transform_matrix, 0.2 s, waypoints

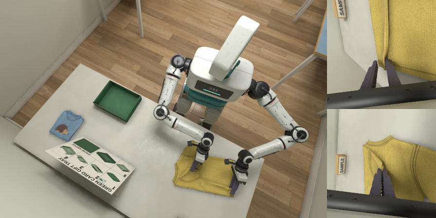R 559 63 37, 61 -1 -79, -79 0 -61, 3. L 588 327 33, 69 14 -71, -70 -14 -70, 24. Base. Camera 679 -119 1196, -35 -11 -93, -36 93 3
right matrix: -0.007 -0.790 0.614 0.559 -1.000 0.005 -0.006 0.063 0.001 -0.614 -0.790 0.037; gripper: 0.003
left matrix: 0.200 -0.695 0.690 0.588 -0.980 -0.142 0.141 0.327 0.000 -0.705 -0.710 0.033; gripper: 0.024
base: 0.000 0.000 0.000

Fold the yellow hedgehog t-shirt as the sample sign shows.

right matrix: 0.012 -0.790 0.613 0.552 -1.000 -0.010 0.006 0.062 0.002 -0.613 -0.790 0.035; gripper: 0.028
left matrix: 0.201 -0.694 0.692 0.581 -0.980 -0.142 0.142 0.326 0.000 -0.706 -0.708 0.035; gripper: 0.028
